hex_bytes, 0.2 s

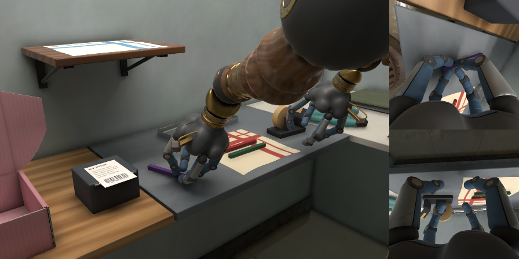R 341 372 998, -33 86 38, -92 -38 7, 72, tips 0 -46 179, 46 0 179, 0 46 179, -46 0 179. L -33 403 790, -39 87 30, -92 -35 -18, 17, tips 0 18 176, 19 2 177, -2 -19 177, -16 0 175. Base. Camera 432, 0 34 94, 100 1 0

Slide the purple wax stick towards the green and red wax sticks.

800800800800800800A1D8008008008008008008008008008008008007C78308228EA8D87F9D2380087880F88E80081B80077E81B77A80081B800800800
